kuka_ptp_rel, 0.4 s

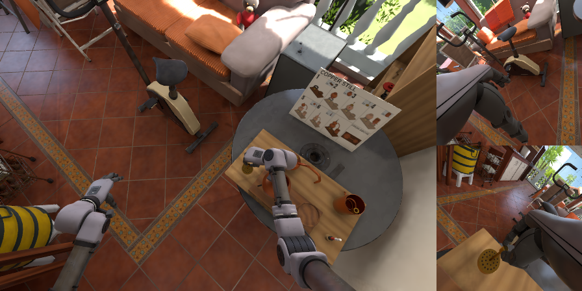R joints 7 -1 79 36 -68 -69, 457 -164 895, 2 4 -100, 50 87 4, 3, tips 15 31 124, 21 54 126, 5 45 63, -12 42 56, -28 39 51. L joints -30 35 113 19 -44 18, 340 411 986, 0 0 -100, -100 0 0, 96, tips 15 12 123, 26 -105 124, 5 -106 125, -16 -106 122, -40 -102 103. Torso joints 690. Base. Camera 216 -3 1777, 36 -2 -93, -5 -100 0

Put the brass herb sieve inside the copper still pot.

R: PTP_REL {A1 -4.56, A2 2.83, A3 19.44, A4 0.52, A5 -11.96, A6 9.14}
R: GRIP(0.0)
L: PTP_REL {A1 0.04, A2 0.05, A3 -0.02, A4 0.03, A5 0.00, A6 0.01}
